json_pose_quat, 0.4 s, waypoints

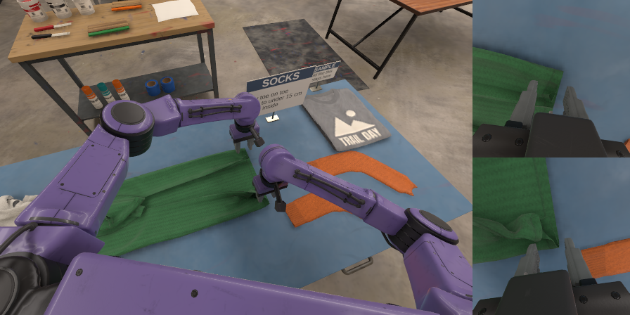R 400 -49 895, 0 0 -100, 47 -88 0, 40. L 585 52 892, 0 0 -100, 48 -88 0, 41. Base. Head 9 57. Camera 120 10 1542, 54 8 -84, 15 -99 0
{"right": {"position": [0.400, -0.049, 0.895], "rotation": [0.001, -0.970, -0.243, 0.000], "gripper": 0.040}, "left": {"position": [0.585, 0.052, 0.892], "rotation": [0.002, -0.969, -0.245, 0.001], "gripper": 0.041}, "base": [0.000, 0.000, 0.000], "head": [0.149, 0.998]}

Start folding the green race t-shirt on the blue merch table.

{"right": {"position": [0.396, -0.045, 0.862], "gripper": 0.043}, "left": {"position": [0.588, 0.055, 0.863], "gripper": 0.044}, "head": [0.148, 0.997]}
